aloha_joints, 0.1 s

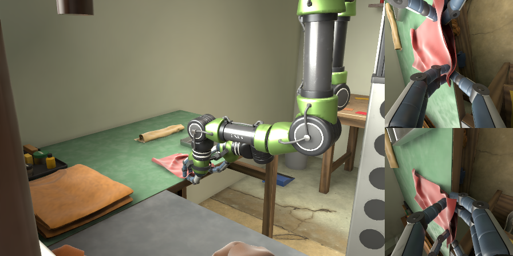R joints -58 -9 79 -94 -63 -70, 440 4 15, 70 -6 -71, -71 7 -70, 0, tips 0 -9 146, 12 9 148, -12 6 148. L joints -9 -12 99 3 -83 -26, 468 112 15, 58 -41 -71, -58 40 -71, 0, tips 0 7 147, 12 -6 147, -12 -6 148. Torso joints 668. Base. Camera -74 1053 534, 46 -83 -30, -87 -48 -1
[-0.153, -0.202, 1.732, 0.044, -1.452, -0.459, 0.00, 0.000, 0.007, 0.147, 0.012, -0.006, 0.147, -0.012, -0.006, 0.148, -1.011, -0.158, 1.387, -1.643, -1.102, -1.229, 0.00, 0.000, -0.009, 0.146, 0.012, 0.009, 0.148, -0.012, 0.006, 0.148, 0.668, 0.000, 0.000, 0.000]

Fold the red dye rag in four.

[-0.160, -0.184, 1.758, 0.042, -1.496, -0.449, 0.00, 0.000, -0.012, 0.138, 0.012, 0.009, 0.140, -0.012, 0.010, 0.140, -0.980, -0.166, 1.456, -1.594, -1.081, -1.310, 0.00, 0.000, 0.000, 0.143, 0.012, 0.000, 0.144, -0.012, -0.001, 0.145, 0.668, 0.000, 0.000, 0.000]
